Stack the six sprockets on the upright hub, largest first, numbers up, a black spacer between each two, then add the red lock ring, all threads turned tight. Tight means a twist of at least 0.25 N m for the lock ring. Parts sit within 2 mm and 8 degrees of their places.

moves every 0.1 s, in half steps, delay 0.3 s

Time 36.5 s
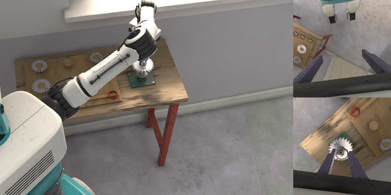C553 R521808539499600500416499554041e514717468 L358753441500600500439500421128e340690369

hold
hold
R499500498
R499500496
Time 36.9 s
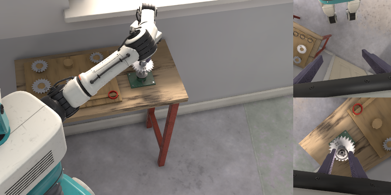C553 R522811540500600500416500554041e514719469 L358753441500600500439500421128e340690369

R499504496
R500506500
R501506502
R501504502
R500502500
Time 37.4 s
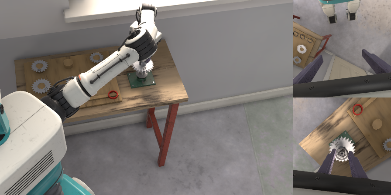C553 R521812539500600500416500554041e514718469 L358753441500600500439500421128e340690369

R499502498
R499504498
R500506500
hold
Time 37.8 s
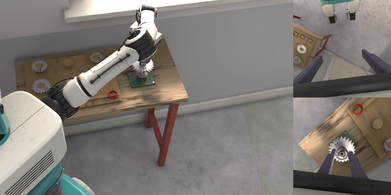C553 R521813540500600500416500554041e514719469 L358753441500600500439500421128e340690369

hold
R500500500
hold
R500502500
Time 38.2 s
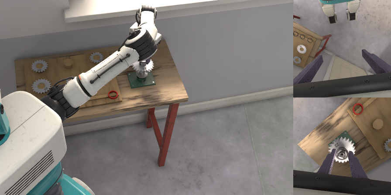C553 R521814539500600500416500554041e514719469 L358753441500600500439500421128e340690369

R500508500
R500516500
R500526500
R500530500
R500522500
R500512500500498500510
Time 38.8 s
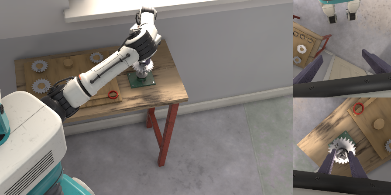C553 R521816539500600500416500554041e514720470 L358753441500600500439500421128e340690369

hold
R500502500500500500500
hold
hold
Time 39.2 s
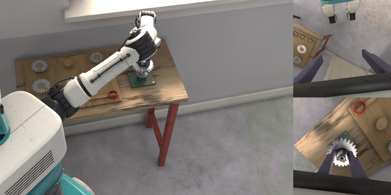C553 R521820539500600500415500553041e514722471 L358753441500600500439500421128e340690369

hold
R500486500
R500468500
R500448500
R498436499
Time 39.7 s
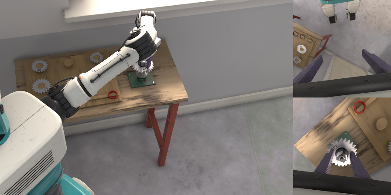C553 R521820539500600500415500553051e514722471 L358753441500600500439500421128e340690369

R482446496
R463466493500498500540
R434484487500496500540
R412494480500494500540
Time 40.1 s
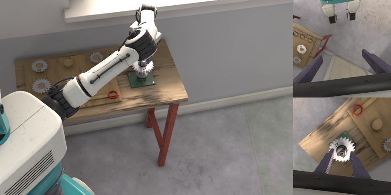C553 R521810539500600500415500553051e514718469 L358753441500600500439500421128e340690369

R401498479498490501540
R399500478499488502540
R399502478501486502540
R399502478500486500540e480484512
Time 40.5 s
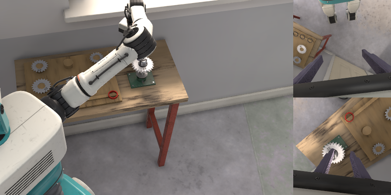C553 R508805537501600500414500551051e512712466 L358753441500600500439500421128e340690369

R397504480499486502524e480488518
R397506478499484502500
R397506478501484502500
R399506478501484502500
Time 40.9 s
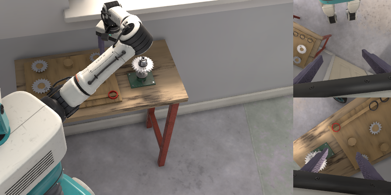C553 R485805532501600500409501542091e508708467 L358753441500600500439500421128e340691369

R399510478499482502500
R399512480499482502500
R399514480501484502500
R399518478500484500500
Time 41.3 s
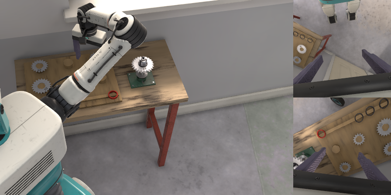C553 R462807527501600500405500530105e504707473 L358753441500600500439500421128e340690369

R401522479500484500500e460534558
R404526480501486502500e453534556
R408532481501488502500e451540555
R415536484501488502500e440522545
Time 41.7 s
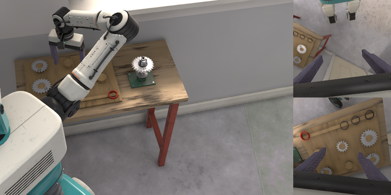C553 R440810522501600500402501518105e497713485 L358753441500600500439500421128e340690369

R426548487501490504500e424498535
R435560489501490504500e421496530
R454558492
R478546496499496502500
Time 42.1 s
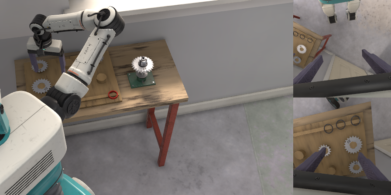C553 R418818517501600500400501507105e480719498 L358753441500600500439500421128e340690369

R492526500
hold
hold
hold
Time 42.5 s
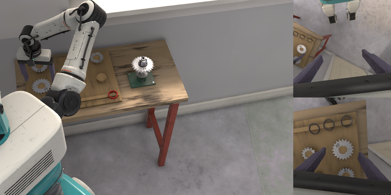C553 R410829516501600500400501503105e471720502 L358753441500600500439500421128e340690369

R501512502
R501526504
R499538504
R501544502
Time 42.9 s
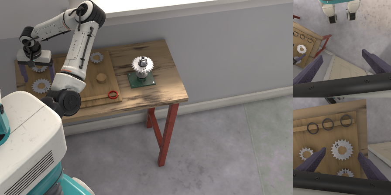C553 R410830516500600500400500502105e470720502 L358753441500600500439500421128e340690369

R500534500
R498518501
R498508501
R500502500
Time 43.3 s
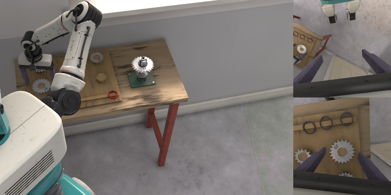C553 R410838516500600499400500502105e467723504 L358753441500600500439500421128e340690369

hold
R502500499500498500465
hold
R500500500
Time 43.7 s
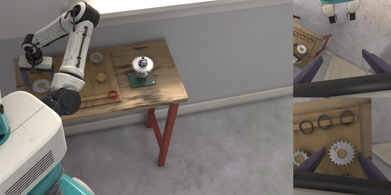C553 R409840516500600500400500502105e465724505 L358753441500600500439500421128e340690369

hold
hold
hold
hold
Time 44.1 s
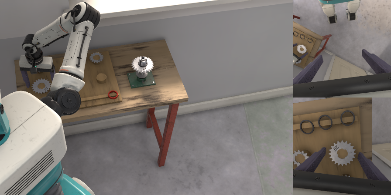C553 R410840516500600500400500502102e465724505 L358753441500600500439500421128e340690369

hold
R502484499
R506464500
R520438505500504500500
R538420510500506500500
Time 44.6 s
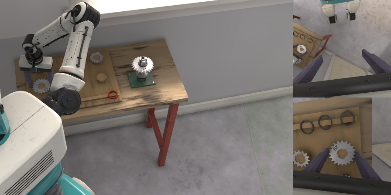C553 R410840516500600500400500502083e465724505 L358753441500600500439500421128e340690369

R557422512500508500500e584492467
R572434514499510498500e571476458
R581446517499514498500e561466450
R590454519499518498500e556464446
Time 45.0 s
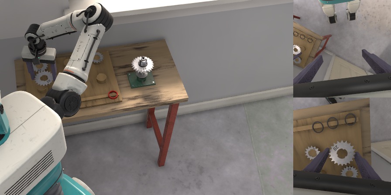C553 R416825518499600500400499504083e477721501 L358753441500600500439500421128e340690369

R598462519499520496500e557468443
R605468521499522496500e547470444
R606474523499522498500
R608478523501524498500
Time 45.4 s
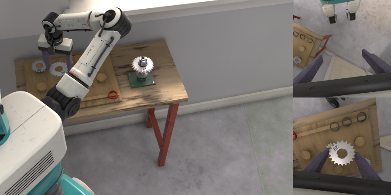C553 R434814522498600500401498516083e492716490 L358753441500600500439500421128e340691369

R608482523501524496500
R608486523499524498500
R608488523499524498500
R606490523499522498500
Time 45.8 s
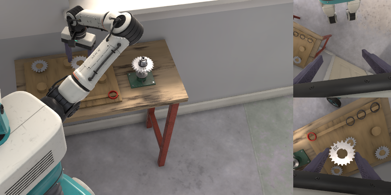C553 R457809526499600500405499533083e502709477 L358753441500600500439500421128e340691369

R606492523499522498500
R606494523499520498500
R606496523501518498500
R606498523501518498500
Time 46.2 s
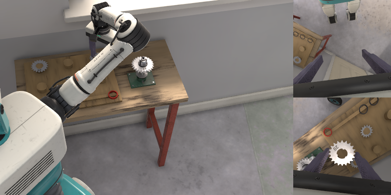C553 R480806531499600500413499548083e507708469 L358753441500600500439500421128e340691369

R608500523501514498500
R603502522500510500500
R586508518500506500500
R564518514
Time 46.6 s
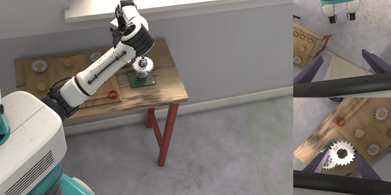C553 R504806536499600500420500560083e510710466 L358753441500600500439500421128e340691369

R538526509
R514530505
R501522502
hold
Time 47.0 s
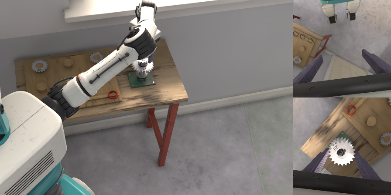C553 R521808540499600500422499563083e513717469 L358753441500600500439500421128e340691369

hold
R500500500
hold
R500502500
R499504498
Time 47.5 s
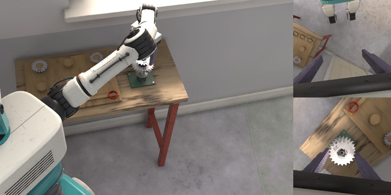C553 R522812540500600500422500563083e513719470 L358753441500600500439500421128e340691369

R500506500
hold
R500504500
R499502498
R498504499
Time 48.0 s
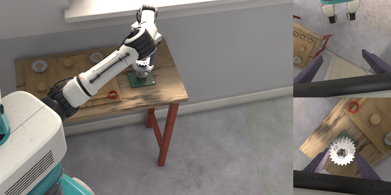C553 R522813540500600500422500563083e513719470 L358753441500600500439500421128e340691369

R500508500
hold
hold
hold
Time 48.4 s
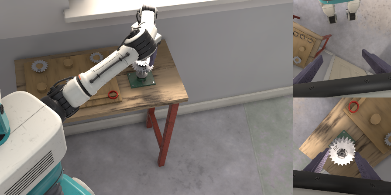C553 R522814540499600500422500563083e513719470 L358753441500600500439500421128e340691369

R500514500
R500528500
R501528502
R500520500499500498511
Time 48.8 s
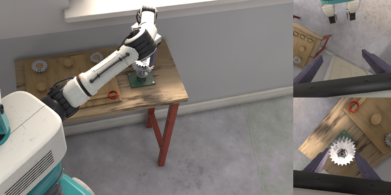C553 R522815540499600500422500563083e513720471 L358753441500600500439500421128e340691369

R500510500
hold
hold
hold
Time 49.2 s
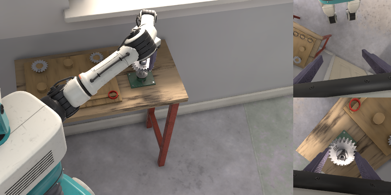C553 R522820540500600500422500563083e513722472 L358753441500600500439500421128e340691369

R500500500
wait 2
R500484500
R500466500
R500446500
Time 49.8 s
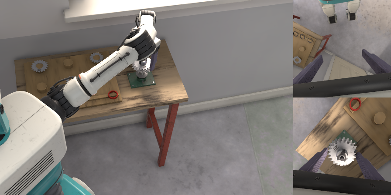C553 R522820540500600500422500563094e513722472 L358753441500600500439500421128e340691369

R497438497500500500463
R480448489
R459468480
R433486468501498502500
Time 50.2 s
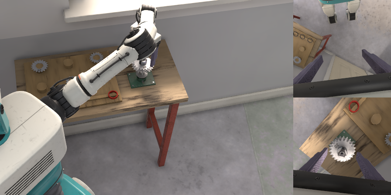C553 R522811540500600500422500563094e513719470 L358753441500600500439500421128e340691369

R414496457
R406500453
R405500453498498501500e481462484
R402504452
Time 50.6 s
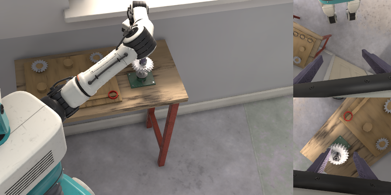C553 R510806534500600501422500562062e512712465 L358753441500600500439500421128e340691369

R402506452499498502500
R405508453501496502500
R406510453
R404516451499498502500e495502512
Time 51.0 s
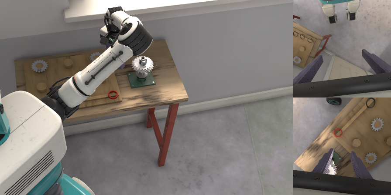C553 R489806524501600500421501562057e508703461 L358753441500600500439500421128e340690369

R405520453499498502500e496510522
R407526455499498502500
R409532454
R411542456501498502500
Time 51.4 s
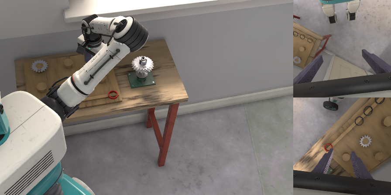C553 R465809512501600500420500560057e504700463 L358753441500600500439500421128e340691369

R419554460501496502500
R435570468
R453578478
R472564487
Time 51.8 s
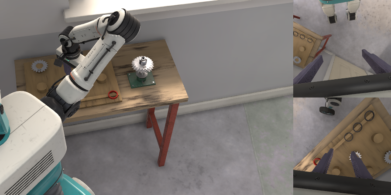C553 R448817503501600501419500559057e499701472 L358753441500600500439500421128e340690369

R488544495
R498522499
hold
hold
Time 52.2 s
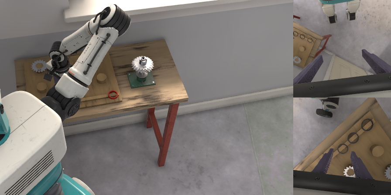C553 R439832499500600500419500558057e492710487 L358753441500600500439500421128e340690369

hold
R501510502
R499524504
R499538504
R501544504
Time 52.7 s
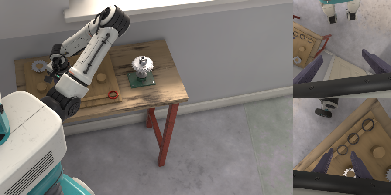C553 R439833499500600500419500558057e491712489 L358753441500600500439500421128e340691369

R501532502
R500516500
R500506500
hold
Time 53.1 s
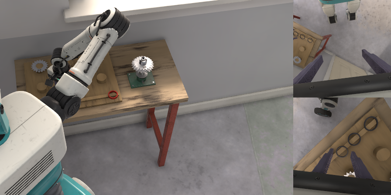C553 R439841500500600500419500558057e491719493 L358753441500600500439500421128e340691369

hold
R500500500500500500472
hold
hold
hold
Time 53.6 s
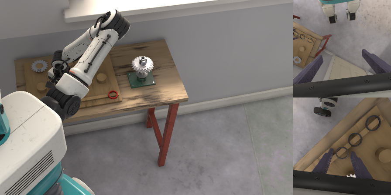C553 R439843500500600500419500558057e491722494 L358753441500600500439500421128e340691369

hold
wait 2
R499500502500498500500
hold
hold
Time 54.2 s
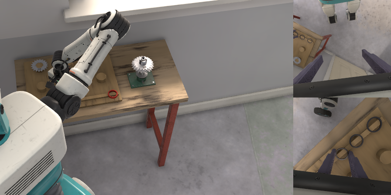C553 R439843499500600500419500558041e491722494 L358753441500600500439500421128e340691369

R499484502
R499464502
R507438502
R519418507
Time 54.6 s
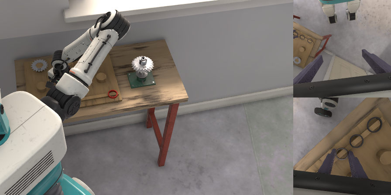C553 R439843499500600500418500558041e491720493 L358753441500600500439500421128e340691369

R535412515
R550418524
R565430532
R576442537499498498500
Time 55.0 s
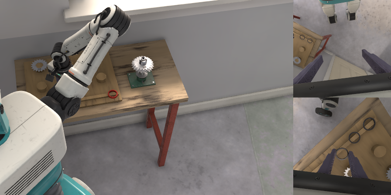C553 R441830501500600501418499557041e492709486 L358753441500600500439500421128e340691369

R583454540499496498500
R588464542
R591472544499498498500
R593478545
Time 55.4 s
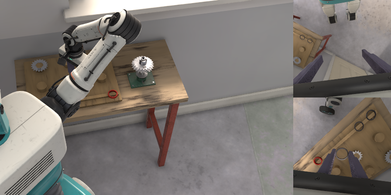C553 R454814507499600500418499557041e501701469 L358753441500600500439500421128e340691369

R593484545499498498500
R593486545
R593490545501498498500
R594494547501498498500
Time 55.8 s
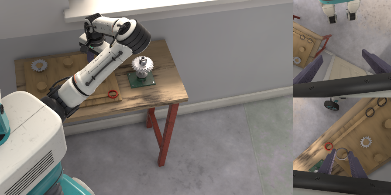C553 R474807517499600500417499556041e508703461 L358753441500600500439500421128e340691369

R594496547501498498500
R594498547
R591500546501498498500
R586504543
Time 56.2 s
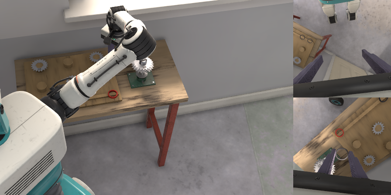C553 R495805527499600500416499554041e512708460 L358753441500600500439500421128e340691369

R570514535
R548522524
R522528513
R505528505
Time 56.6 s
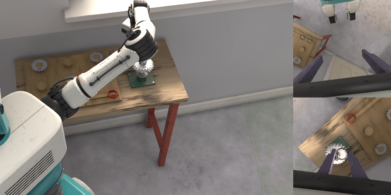C553 R517805538499600500415500553041e514717467 L358753441500600500439500421128e340691369

R501518502
hold
hold
hold
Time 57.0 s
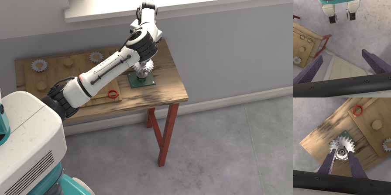C553 R522811540500600500415500553041e514720469 L358753441500600500439500421128e340691369

R497498497
hold
R498502499
R499506498
R500506500
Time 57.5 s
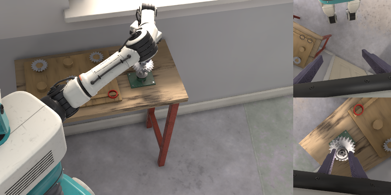C553 R521811540500600500415500553041e515720469 L358753441500600500439500421128e340691369

R501504502
R500502500
R499502496
R499504498
